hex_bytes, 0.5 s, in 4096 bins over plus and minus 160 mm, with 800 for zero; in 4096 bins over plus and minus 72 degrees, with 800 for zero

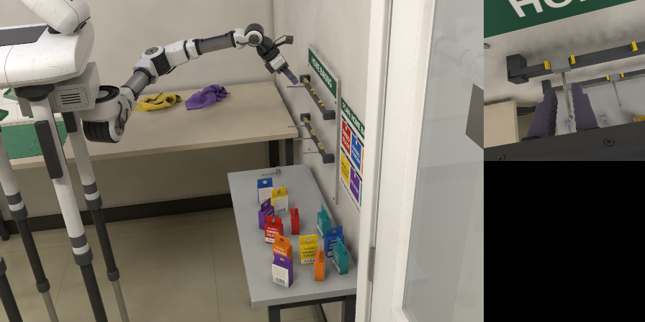R 144 674 1811, 60 80 8, 13 0 -99, 20. Base. Camera 1093, -3 48 87, 100 7 0

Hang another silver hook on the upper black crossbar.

4B179E82B8068217F9C0F800800800
